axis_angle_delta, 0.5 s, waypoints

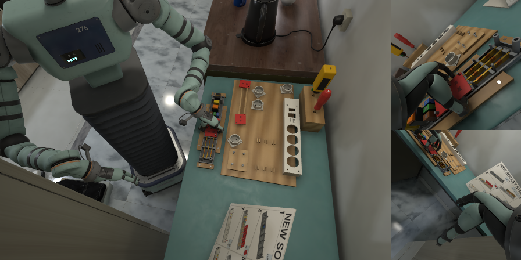R 439 -50 109, 0 0 -100, 47 88 0, 81, tips 13 -10 103, 18 89 104, 3 90 105. L 346 329 20, 9 -7 -99, -57 -82 1, 37, tips 13 -5 95, 13 -73 96, 5 -37 60. Base. Camera 769 163 819, -50 12 -86, 38 92 -9

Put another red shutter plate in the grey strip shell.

right position: 0.0 0.0 0.0; thumb: 0.0 0.0 0.0
left position: -0.6 1.1 2.3; rotation: 0.04 0.10 0.99 2.5; gripper: 3.6; thumb: 0.0 -0.1 -0.1; index: 0.0 0.1 -0.1; middle: 0.0 0.0 0.2
base: 0.0 0.0 0.0
